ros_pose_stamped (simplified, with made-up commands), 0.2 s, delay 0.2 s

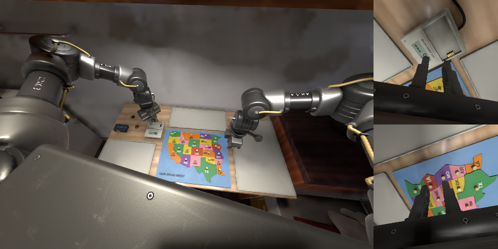R 439 -117 144, 1 0 -100, -100 -8 -1, 24. L 480 330 114, 0 0 -100, 83 -55 0, 24. Base. Camera 119 19 729, 53 15 -83, 27 -96 0
right_pose: {position: {x: 0.4389, y: -0.1172, z: 0.1445}, orientation: {x: -0.736, y: 0.677, z: -0.005, w: 0.004}}
right_gripper: {position: 0.0242}
left_pose: {position: {x: 0.4799, y: 0.3300, z: 0.1137}, orientation: {x: -0.881, y: -0.473, z: 0.002, w: 0.000}}
left_gripper: {position: 0.0243}
base: {forward: 0.0000, left: 0.0000, turn_left: 0.000}

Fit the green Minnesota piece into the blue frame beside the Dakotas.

right_pose: {position: {x: 0.3878, y: -0.1567, z: 0.1440}, orientation: {x: -0.736, y: 0.677, z: -0.003, w: -0.001}}
left_pose: {position: {x: 0.4798, y: 0.3304, z: 0.1137}, orientation: {x: -0.881, y: -0.473, z: 0.002, w: 0.000}}
base: {forward: -0.0001, left: 0.0000, turn_left: 0.000}
